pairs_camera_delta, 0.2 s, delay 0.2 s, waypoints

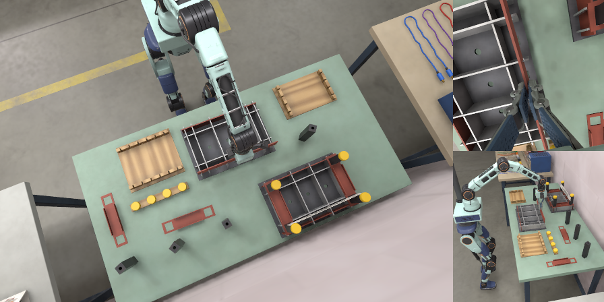R 49 23 1120, -2 22 98, 37 91 -20, 3. Base. Camera 2031, 2 -22 -98

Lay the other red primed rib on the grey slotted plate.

position x=-2 y=+0 z=+8 rotation rx=-0.1 ry=+0.1 rz=-0.8 grip=-3 | base forward=+0 left=+0 turn_left=+0.0
